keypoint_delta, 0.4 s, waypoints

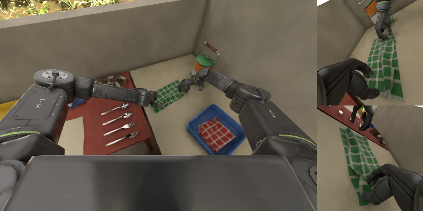R 180 623 485, -1 100 0, -95 -1 30, 20, tips 13 21 104, 20 53 105, 5 54 105, -8 34 54, -17 33 49. L -32 577 360, 0 100 0, -28 0 -96, 35, tips 12 -16 105, 20 -63 106, 5 -63 105, -9 -34 56, -18 -33 50. Base. Head 0 60. Camera 1436, 0 87 50, 100 0 0

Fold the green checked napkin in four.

R501503500504499498495499501t500498501i500500500m500500500r500500499l500500500 L482489520489501499511501500t500500500i500500500m500500500r500500500l500500500 B500500500 E501500
